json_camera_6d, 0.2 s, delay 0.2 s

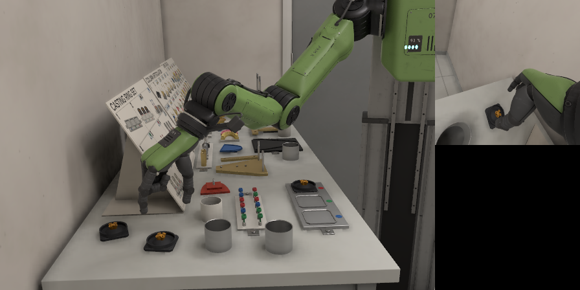R -97 107 735, -5 94 33, -85 14 -51, 48, tips 15 4 124, 15 90 125, 6 43 74, -10 40 66. Base. Camera 406, -4 -96 -28
{"arm": {"position": [-0.097, 0.107, 0.735], "rotation": [0.526, 0.308, -0.793, -0.849, 0.136, -0.511], "gripper": 0.048, "thumb": [0.015, 0.004, 0.124], "index": [0.015, 0.090, 0.125], "middle": [0.006, 0.043, 0.074], "ring": [-0.010, 0.040, 0.066]}, "base": [0.000, 0.000, 0.000]}

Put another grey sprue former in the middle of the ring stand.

{"arm": {"position": [-0.097, 0.105, 0.736], "rotation": [0.525, 0.309, -0.793, -0.849, 0.134, -0.511], "gripper": 0.048, "thumb": [0.015, 0.004, 0.124], "index": [0.015, 0.090, 0.125], "middle": [0.006, 0.043, 0.074], "ring": [-0.010, 0.040, 0.065]}, "base": [0.052, -0.001, -0.037]}
